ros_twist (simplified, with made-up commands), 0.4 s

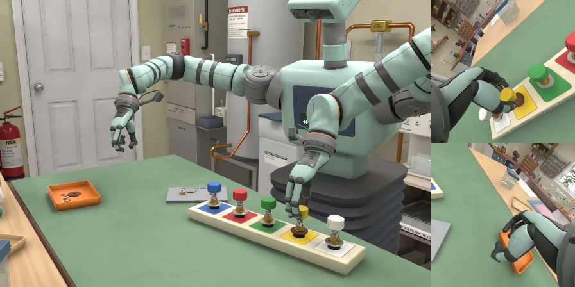R 541 -327 979, -5 17 -98, 96 29 0, 14, tips 14 20 90, 14 58 92, 6 36 62. L 500 170 943, -1 0 -100, -99 -14 1, 32, tips 13 -17 104, 21 -62 106, 5 -62 105. Base. Camera 1191 576 1263, -72 -65 -23, -67 74 0

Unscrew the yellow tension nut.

right_twist: {linear: {x: -0.001, y: 0.000, z: 0.000}, angular: {x: 0.00, y: 0.00, z: 0.00}}
right_gripper: {position: 0.015}
right_thumb: {thumb_x: 0.000, thumb_y: 0.000, thumb_z: 0.000}
right_index: {index_x: 0.000, index_y: 0.000, index_z: 0.000}
right_middle: {middle_x: 0.000, middle_y: 0.000, middle_z: 0.000}
left_twist: {linear: {x: -0.003, y: 0.001, z: 0.000}, angular: {x: 0.00, y: 0.00, z: -1.74}}
left_gripper: {position: 0.032}
left_thumb: {thumb_x: 0.000, thumb_y: 0.000, thumb_z: 0.000}
left_index: {index_x: 0.000, index_y: 0.000, index_z: 0.000}
left_middle: {middle_x: 0.000, middle_y: 0.000, middle_z: 0.000}
cmd_vel: {linear: {x: 0.000, y: 0.000}, angular: {z: 0.000}}
